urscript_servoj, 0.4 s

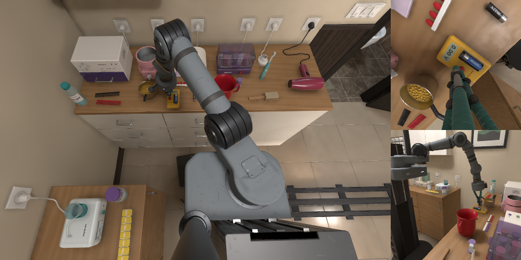R joints -29 -3 68 89 -15 14 52, 594 309 58, 19 7 -98, -21 -97 -11, 2. Torso joints 913. Base. Camera -2 167 903, 40 -1 -92, -2 -100 0
servoj([-0.5035, -0.0545, 1.1800, 1.5541, -0.2534, 0.2509, 0.9014])
rq_move(251)
set_torso([0.913])
set_base([0.000, 0.000, 0.0000])

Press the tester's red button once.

servoj([-0.5100, -0.0482, 1.2342, 1.5111, -0.2616, 0.2375, 0.9162])
rq_move(255)
set_base([0.000, 0.000, 0.0002])
